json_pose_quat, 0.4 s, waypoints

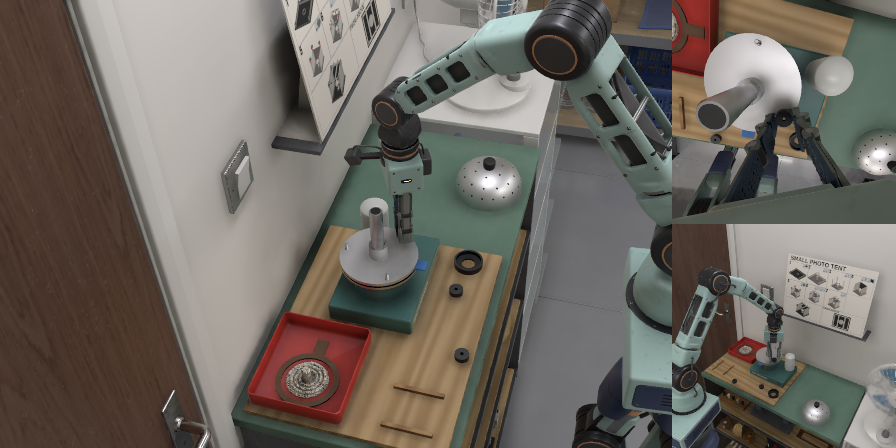R 489 -159 1006, 0 0 -100, 36 -93 0, 26. Base. Camera 257 1007 2188, 21 -68 -70, -97 -22 -8
{"arm": {"position": [0.489, -0.159, 1.006], "rotation": [0.001, -0.983, -0.183, -0.002], "gripper": 0.026}, "base": [0.000, 0.000, 0.000]}

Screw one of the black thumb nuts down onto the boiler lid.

{"arm": {"position": [0.489, -0.159, 1.005], "rotation": [0.002, -0.960, 0.279, -0.001], "gripper": 0.000}}
